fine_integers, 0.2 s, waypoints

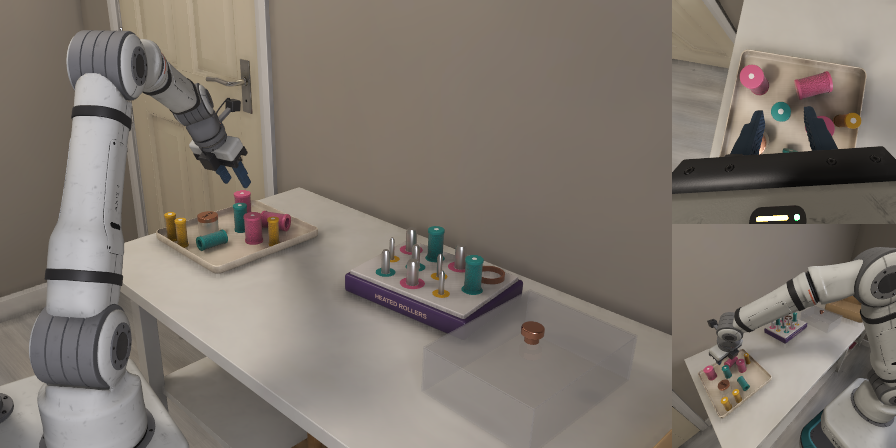R 517 460 135, 46 21 -86, 42 -91 0, 45. Camera -99 -916 676, 49 77 -40, 84 -54 -1
51672,46011,13472,-28581,-6255,-7840,4517

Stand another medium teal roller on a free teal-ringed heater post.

51466,46619,10848,-28560,-6380,-7831,4517
